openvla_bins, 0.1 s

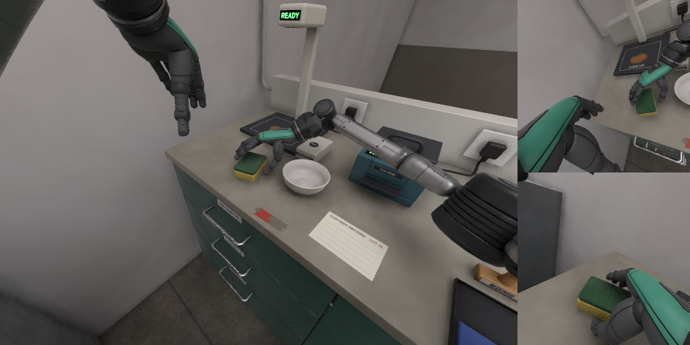R 0 -15 539, -36 86 36, -89 -43 14, 81, tips 14 22 124, 22 116 120, 4 120 123, -13 118 118, -30 109 99. L -113 -101 320, -1 78 62, 5 62 -78, 96, tips 15 12 123, 21 -106 124, 4 -106 125, -13 -107 122, -28 -104 102. Camera 345, 1 -78 -62

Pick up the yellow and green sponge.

128 128 128 128 128 128 211 128 129 128 128 128 128 128 128 128 128 128 128 128 128 128 128 128 128 128 128 128 255 128 128 128 128 128 128 128 128 128 128 128 128 128 128 128
